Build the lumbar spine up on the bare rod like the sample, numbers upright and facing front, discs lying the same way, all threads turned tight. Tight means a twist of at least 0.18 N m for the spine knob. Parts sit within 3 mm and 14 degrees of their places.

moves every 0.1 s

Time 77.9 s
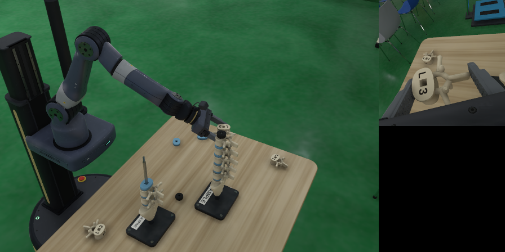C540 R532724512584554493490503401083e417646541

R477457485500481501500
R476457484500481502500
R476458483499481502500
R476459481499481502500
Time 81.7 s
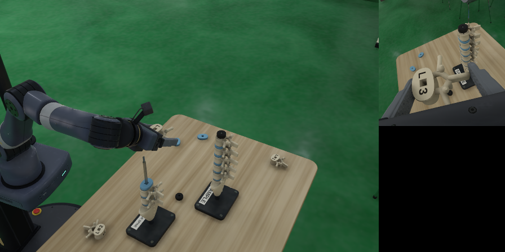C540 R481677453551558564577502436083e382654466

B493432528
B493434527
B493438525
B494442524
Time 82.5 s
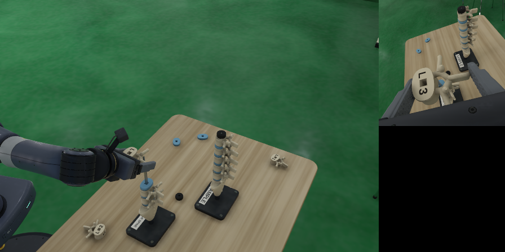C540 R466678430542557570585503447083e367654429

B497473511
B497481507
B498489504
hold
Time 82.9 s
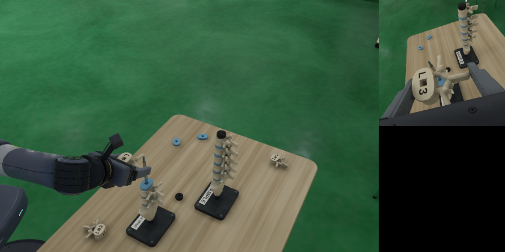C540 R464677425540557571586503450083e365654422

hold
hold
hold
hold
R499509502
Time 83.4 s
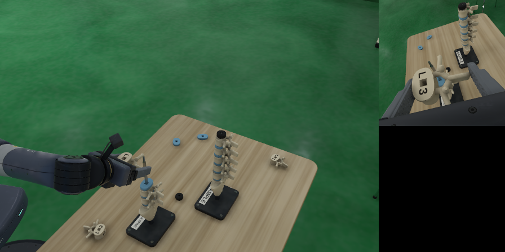C540 R464678425540558571586502450083e365654422

R500519503
R500522504
R500520503
R500512502
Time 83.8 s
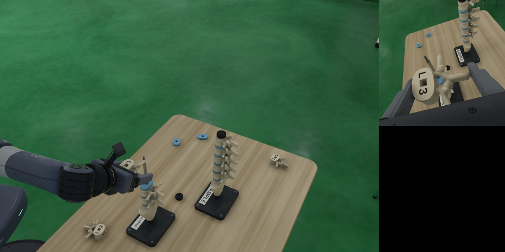C540 R465686427540557571586502450083e364653423

hold
hold
hold
R504499511
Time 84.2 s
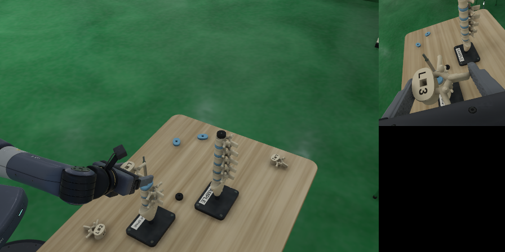C540 R465687428540557571586502450083e364653423

R509499524
R513499535
R515500538
R513502532
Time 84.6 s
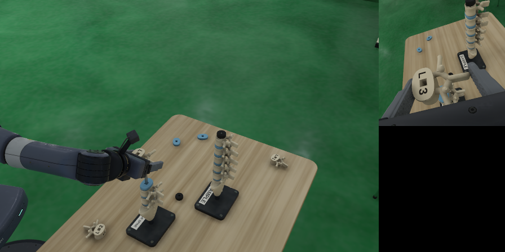C540 R471688442540558571586503450083e367653428

R509504523
R504507512
R500511504
R498514500
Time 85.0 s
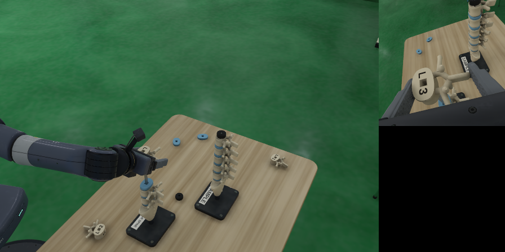C540 R473692447540558571586502450083e368654431

R498519499
R499528499
R499536500
R499542500
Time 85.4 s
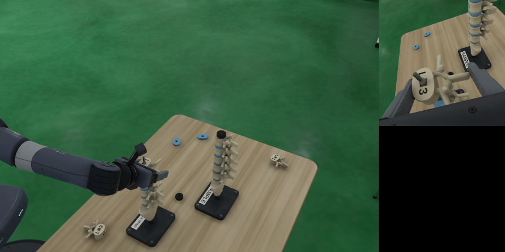C540 R473706447540558571586502450083e369655430

R499542500
R499533500
R499520499
R498510500
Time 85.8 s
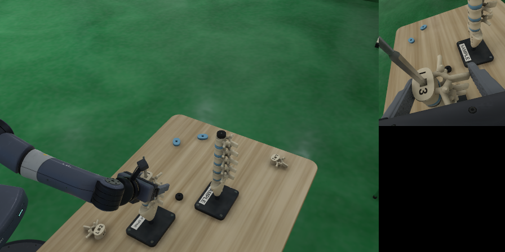C540 R473719447540558571586502450083e372657429

hold
hold
hold
R499500500500500500514
hold
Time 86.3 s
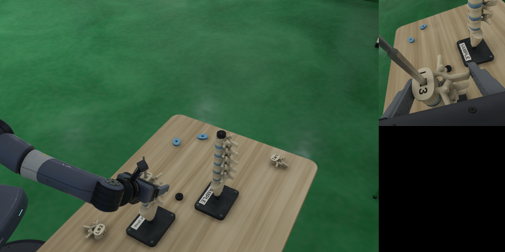C540 R473719447540558571586503450089e372657429

hold
hold
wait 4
R499498499
hold
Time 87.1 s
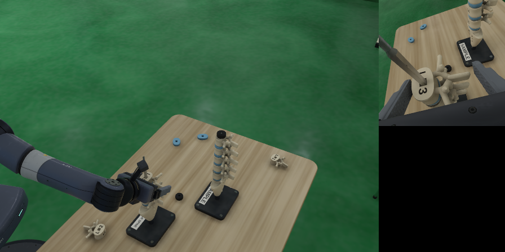C540 R473719447540558571586502450097e372657429

hold
hold
R494492491
R489485484
R489480487498501499500
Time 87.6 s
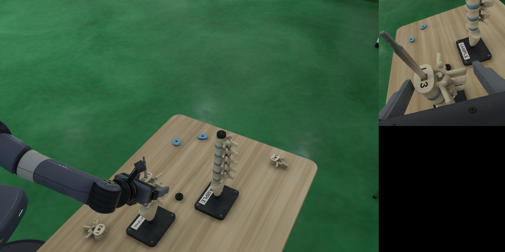C540 R471716444540557571586502450097e370656428

R493477497496503499500
R498471514494507498500
R501466529492510496500
R501468539493512494500
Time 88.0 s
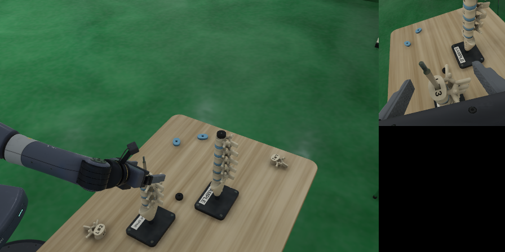C540 R470704449548562562581495442097e361648434

R501473543495514493472
R500481547498514493500
R500490550501513493500
R500502550504511494500
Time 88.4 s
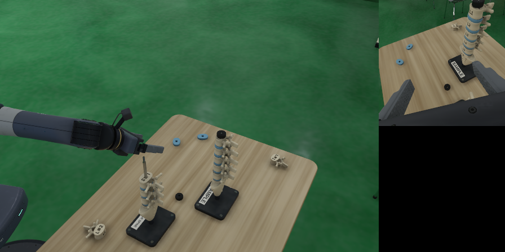C540 R471696469566558548567485427094e349640446

R500511549506510495500
R502519547507509497500
R503523545507508498500
R504528544506507498500
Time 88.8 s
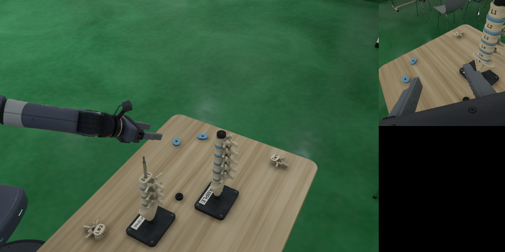C540 R472704490575551542555488417069e350641454

R504529541506507499500
R505531540505508500500
R505532539504509500500
R506533540504509500500
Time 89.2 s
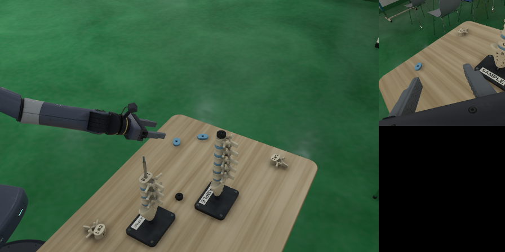C540 R474718508580547536544494410069e357646463

R506533539503509501500
R506533537502510502500
R505534537501511502500
R505534537500511502500
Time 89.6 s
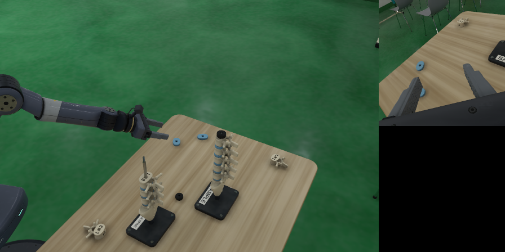C540 R476733525584548525530497405069e366656477

R506534537500511502500
R506534536501511502500
R506534537501511503500
R505535538501510503500
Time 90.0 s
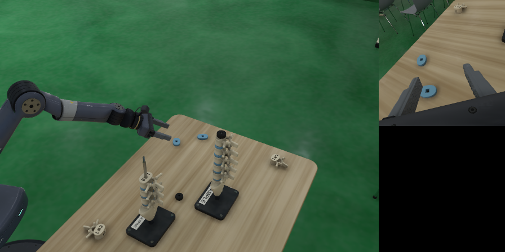C540 R479749542585551510513498401069e372671493

R505533536501509502500
R504527530502507501500
R502520522502505501500
R501511512
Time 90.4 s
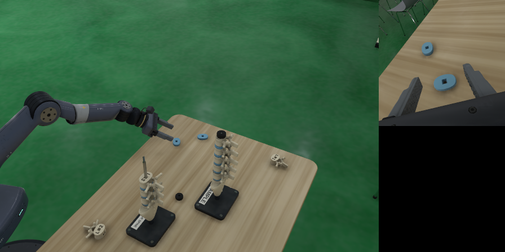C540 R481762555584554502502500400069e376689504

hold
hold
hold
hold
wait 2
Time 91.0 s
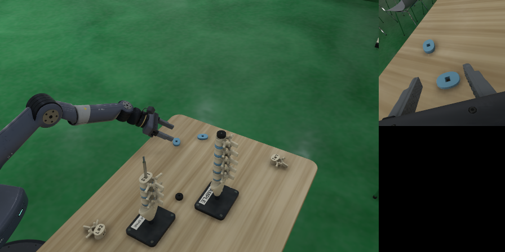C540 R481763556584554502502500400069e376691505

R500498499
hold
hold
hold
R504508498
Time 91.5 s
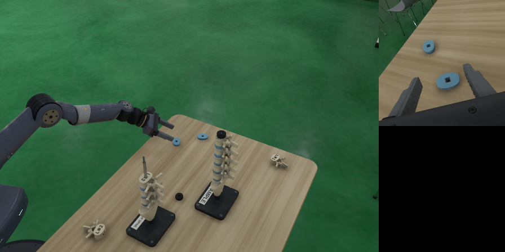C540 R482763556584554502502500400069e376691505

R510518497
R512522496500499500500
R510519498
R506513499
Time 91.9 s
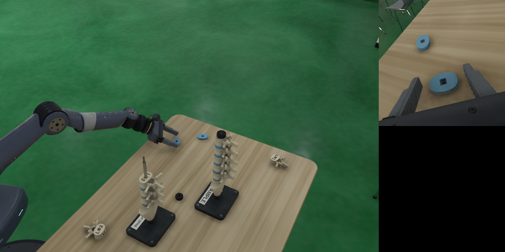C540 R487772555584554502503500400069e379699505

R503507499
hold
hold
R499499500500500500472
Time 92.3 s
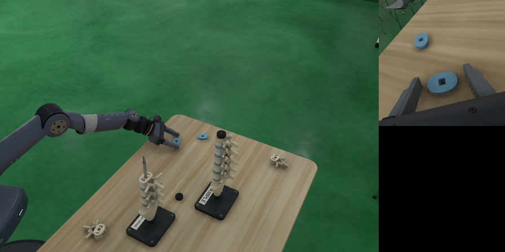C540 R487773555584554502503500400069e380701505

hold
R499499499
hold
hold
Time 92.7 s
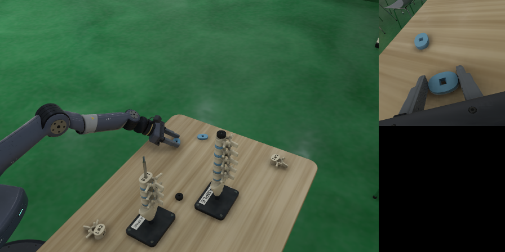C540 R487773555584554502503500400047e380701505

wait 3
R499487499
R498475498
R496466489500503500500
R494462477500506501500
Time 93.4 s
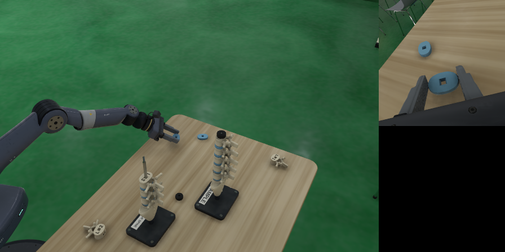C540 R487765553584554501501500400047e379695504

R491461468500508501500
R488464463499508501500
R487465461499508501500
R487466459500508501500
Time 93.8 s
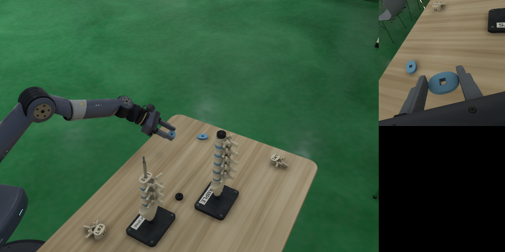C540 R483749538583555491490499401047e374677497

R487467459500507501500
R486467460500506501500
R486467460500506501500
R486467458500506500500
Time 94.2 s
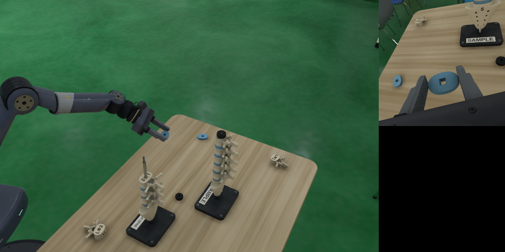C540 R477734521581556483480499402047e367662487

R486469458500506500500
R486469459500506500500
R486469459500506500500
R486469458500507500500
